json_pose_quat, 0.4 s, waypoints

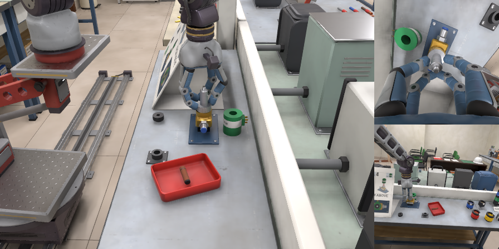R 797 -309 73, 1 0 -100, -90 -44 0, 25, tips 17 -20 145, 18 21 145, -18 4 146, -18 -4 146. Base. Camera 866 -1019 463, -12 83 -54, 99 13 -2
{"arm": {"position": [0.797, -0.309, 0.073], "rotation": [0.001, -0.848, 0.529, -0.003], "gripper": 0.025, "thumb": [0.017, -0.020, 0.145], "index": [0.018, 0.021, 0.145], "middle": [-0.018, 0.004, 0.146], "ring": [-0.018, -0.004, 0.146]}, "base": [0.000, 0.000, 0.000]}

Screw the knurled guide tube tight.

{"arm": {"position": [0.799, -0.312, 0.074], "rotation": [0.001, -0.845, 0.535, -0.006], "thumb": [0.016, -0.021, 0.145], "index": [0.018, 0.021, 0.146], "middle": [-0.018, 0.006, 0.146], "ring": [-0.018, -0.006, 0.146]}, "base": [0.000, 0.000, -0.001]}
